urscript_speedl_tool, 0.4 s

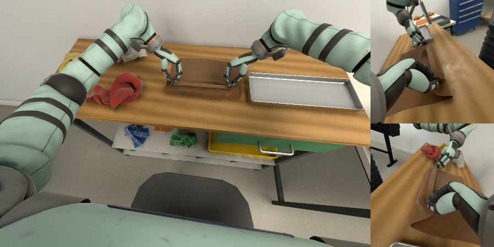R 163 416 357, -8 89 -45, -93 9 36, 0, tips 12 41 101, 19 44 104, 3 46 104. L -60 417 382, -3 89 -45, -99 -7 -8, 0, tips 13 -37 102, 17 -49 104, 4 -48 104. Base. Head 8 55. Camera 1313, -2 90 43, 100 2 0

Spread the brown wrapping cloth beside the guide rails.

speedl(in_tool([-0.028, 0.007, 0.019, 0.03, 0.11, 0.00]), a=5) # right
rq_move(255) # right
set_thumb([0.000, 0.000, 0.000]) # right
set_index([0.000, 0.000, 0.000]) # right
set_middle([0.000, 0.000, 0.000]) # right
speedl(in_tool([-0.026, -0.005, 0.018, -0.03, 0.11, -0.08]), a=5) # left
rq_move(255) # left
set_thumb([0.000, 0.000, 0.000]) # left
set_index([0.000, 0.000, 0.000]) # left
set_middle([0.000, 0.000, 0.000]) # left
set_base([0.000, 0.000, 0.000])
set_head([0.00, 0.00])
